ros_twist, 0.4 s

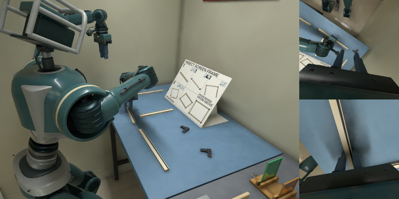R 448 105 862, 0 -1 -100, 91 -41 0, 19. L 386 229 1182, 1 0 -100, 0 100 0, 31. Base. Camera -167 -732 1436, 62 65 -44, 73 -68 1

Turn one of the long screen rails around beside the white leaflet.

right_twist: {linear: {x: 0.001, y: 0.001, z: 0.081}, angular: {x: 0.00, y: 0.00, z: 0.00}}
right_gripper: {position: 0.000}
left_twist: {linear: {x: 0.000, y: 0.000, z: 0.000}, angular: {x: 0.00, y: 0.00, z: 0.00}}
left_gripper: {position: 0.031}
cmd_vel: {linear: {x: 0.000, y: 0.000}, angular: {z: 0.000}}
